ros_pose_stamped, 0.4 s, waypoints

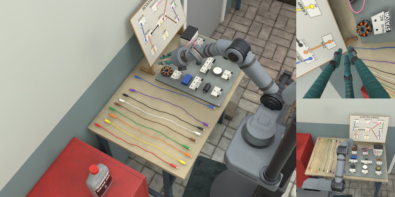R 696 -203 148, 75 -5 -66, -64 -36 -68, 24. Base. Camera 2 911 1653, 34 -46 -82, -85 -52 -6
pose: {position: {x: 0.6959, y: -0.2034, z: 0.1476}, orientation: {x: -0.746, y: 0.525, z: -0.351, w: 0.211}}
gripper: {position: 0.0243}
base: {forward: 0.0000, left: 0.0000, turn_left: 0.000}

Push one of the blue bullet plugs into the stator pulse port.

pose: {position: {x: 0.7313, y: -0.1479, z: 0.0906}, orientation: {x: -0.849, y: 0.289, z: -0.418, w: 0.144}}
base: {forward: 0.0001, left: -0.0001, turn_left: 0.000}
